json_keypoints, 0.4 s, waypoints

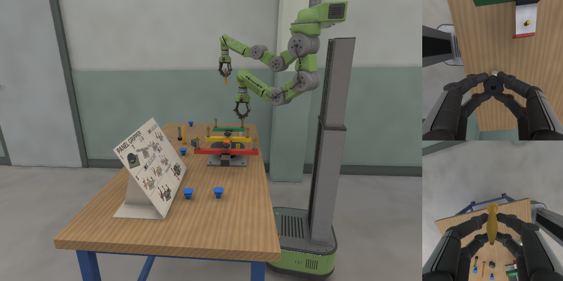R 604 -452 368, 0 0 -100, -100 7 0, 11, tips 19 -13 147, 18 13 147, -18 7 145, -18 -6 144. L 407 -53 151, 0 0 -100, 100 2 0, 14, tips 21 15 145, 18 -15 145, -18 -9 144, -18 11 144. Base. Camera 171 1609 572, 25 -91 -33, -97 -25 -2
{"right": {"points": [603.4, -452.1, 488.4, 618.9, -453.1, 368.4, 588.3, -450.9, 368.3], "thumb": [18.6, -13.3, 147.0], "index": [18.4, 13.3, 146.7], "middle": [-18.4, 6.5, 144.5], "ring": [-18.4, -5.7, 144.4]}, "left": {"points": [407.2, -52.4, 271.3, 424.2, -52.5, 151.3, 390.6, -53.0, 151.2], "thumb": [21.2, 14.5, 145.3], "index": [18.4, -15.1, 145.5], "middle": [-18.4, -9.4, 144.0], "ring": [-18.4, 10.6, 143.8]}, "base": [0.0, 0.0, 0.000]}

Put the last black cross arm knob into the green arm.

{"right": {"points": [603.5, -451.5, 488.8, 613.5, -452.4, 368.8, 593.5, -451.0, 368.8], "thumb": [18.6, -4.1, 143.2], "index": [19.4, 0.4, 141.8], "middle": [-18.4, 1.6, 142.5], "ring": [-18.4, 0.2, 141.9]}, "left": {"points": [417.2, -9.2, 293.8, 424.3, -1.9, 173.8, 409.8, -15.6, 173.8], "thumb": [17.5, -4.1, 136.3], "index": [21.4, 11.9, 131.5], "middle": [-14.4, 4.6, 137.0], "ring": [-14.9, -5.9, 136.8]}, "base": [0.0, -0.3, 0.000]}
